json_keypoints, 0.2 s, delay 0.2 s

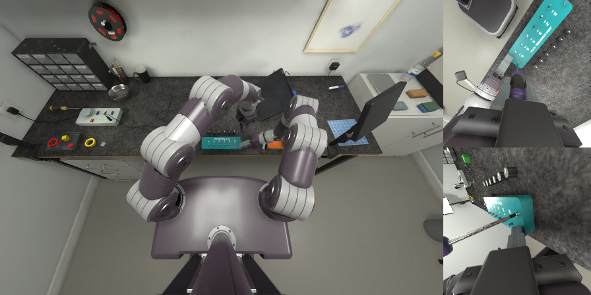R 410 -122 46, -1 81 -58, 1 -58 -81, 0. L 447 -116 202, 0 0 -100, 89 46 0, 29. Base. Head 0 64. Camera 1 0 855, 44 0 -90, 0 -100 0
{"right": {"points": [410.5, -219.7, 116.4, 409.5, -116.4, 54.4, 409.8, -128.1, 38.2]}, "left": {"points": [446.6, -115.7, 322.2, 468.5, -104.6, 202.2, 424.8, -126.9, 202.2]}, "base": [0.0, 0.0, 0.000], "head": [0.000, 1.119]}

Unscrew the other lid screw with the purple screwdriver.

{"right": {"points": [410.0, -217.2, 110.0, 408.8, -115.4, 45.8, 409.1, -127.4, 29.8]}, "left": {"points": [447.4, -114.3, 324.9, 457.0, -111.9, 204.9, 437.7, -118.4, 204.9]}, "base": [0.2, 0.0, 0.000]}
